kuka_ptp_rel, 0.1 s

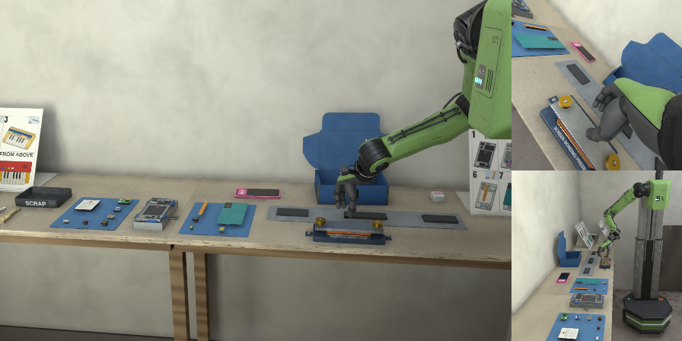R joints -33 47 108 -72 100, 275 -472 82, 2 -2 -100, 31 -95 2, 44, tips 15 17 125, 24 76 125, 6 76 125, -10 40 66. Torso joints 879. Base. Camera 483 880 675, 3 -94 -34, -100 -4 0

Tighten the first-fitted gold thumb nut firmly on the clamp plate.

PTP_REL {A1 3.87, A2 -1.69, A3 -1.79, A4 0.30, A5 -6.51}
GRIP(36.6)
SET_thumb({thumb_x -1.0, thumb_y -4.9, thumb_z 1.0})
SET_middle({middle_x 0.0, middle_y 1.5, middle_z 1.0})
SET_ring({ring_x -1.0, ring_y 0.1, ring_z 0.7})
SET_base({forward 0.0, left 0.0, turn_left -0.05})
